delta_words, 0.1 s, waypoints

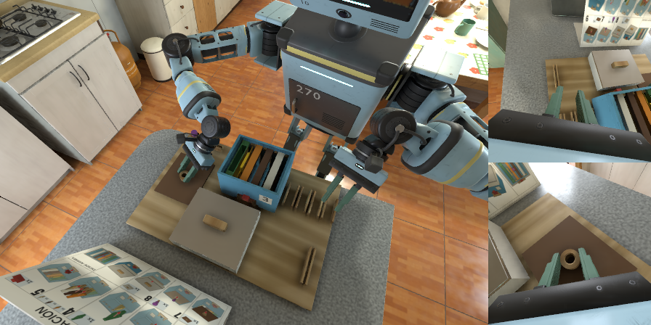R -219 707 415, -58 71 -40, -56 0 83, 34. L 201 532 233, -46 74 -49, -73 0 69, 26. Base. Camera 743, -2 84 55, 100 2 0

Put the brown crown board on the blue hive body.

R right 10 up 77 away 1 tipaway 0 close 10 L left 1 tipaway 0 B500500500
